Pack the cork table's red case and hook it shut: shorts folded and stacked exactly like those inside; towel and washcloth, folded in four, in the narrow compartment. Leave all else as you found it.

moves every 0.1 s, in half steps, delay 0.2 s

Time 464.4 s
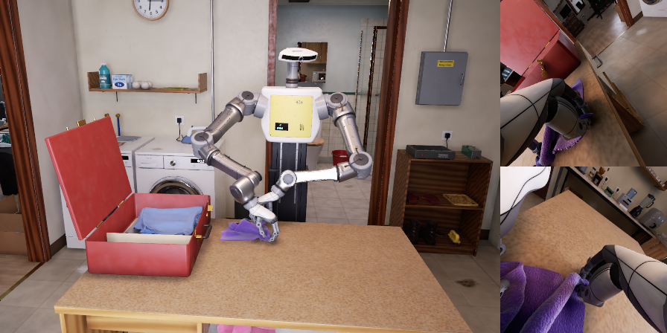C516 R521682622500600500596500473005t518544631i524566634m506566633r489567631e448600693 L516681659497599485600504504004t518455630i524436633m506432633r489433631e628619680

R503504503t503528485i497481493m499492497r500498500 Lt503473486i498518493m500509497r500503500
Rt503527486m499492497r500497500 L504504501t503473485i498519492m499509497r500503500
Rt503528485i497480493m500491497 Lt503472485i498521492m500510497r500503500
Rt503529484i498480492 L502502501t503472484r500503500
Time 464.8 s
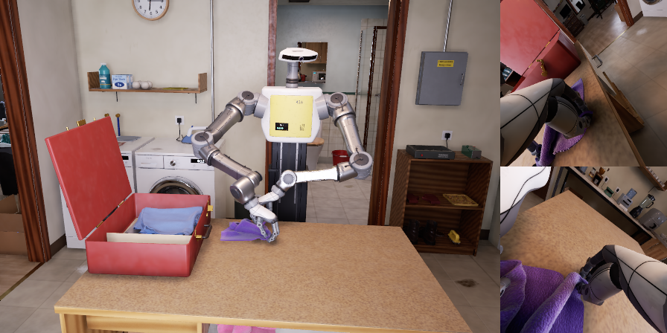C516 R521682622500600500596500473000t518547630i524565634m506563633r489563631e448600693 L516681659497599485600504504001t518453630i523436634m506435634r489436632e628619680

Rt503530483i498479491m500490496r500498500 Lt503471484i499522491m500510496r500503500
Rt503530483i497478491 L504504501t503470483i499523491m499511496r500503500
Rt503530483 Lt503470484
Rt503530483r500499500 Lt503470483m499512495r500504499
Rt504531483 L502502501t504468483i490516493m500514495r500504499
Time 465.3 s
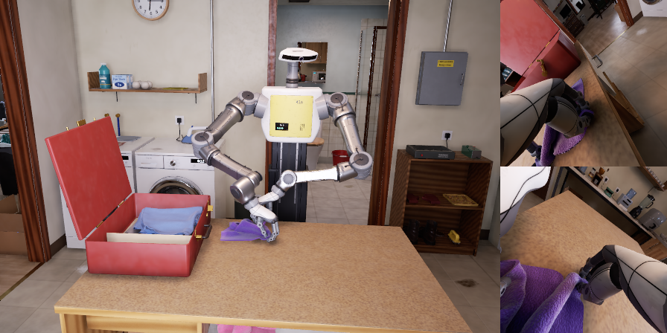C516 R521682622500600500596500473000t518547631i525564634m506563634r489561631e448600693 L516681659497599485600504504000t518453631i531441634m506435635r489438632e628619680

Rt504531483 Lt504468482r500504499
Rt504531483m500490496 L502504501t504468482i492518491r500504499
Rt504531482r500499500 Lt504469482i495522490m499514494
Rt504531482m499489495 Lt504469482
